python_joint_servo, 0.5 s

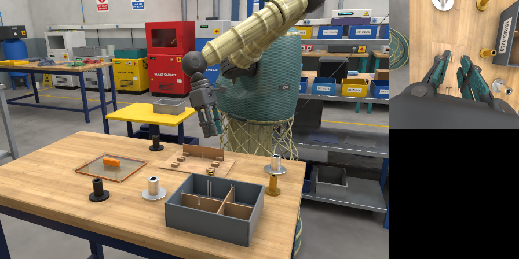R joints 125 -13 -66 121 -97 74 -140, 571 -528 1015, 30 17 -94, 62 -78 6, 26. Torso joints 618. Base. Camera 1485 -887 1362, -90 29 -33, 31 95 -2
arm.servo_j([2.176, -0.229, -1.149, 2.111, -1.692, 1.294, -2.442])
arm.gripper.move(0.026)
torso.move(0.618)
base.move(0.000, 0.000, 0.000)

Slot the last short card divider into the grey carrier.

arm.servo_j([2.158, -0.177, -1.105, 2.157, -1.742, 1.304, -2.675])
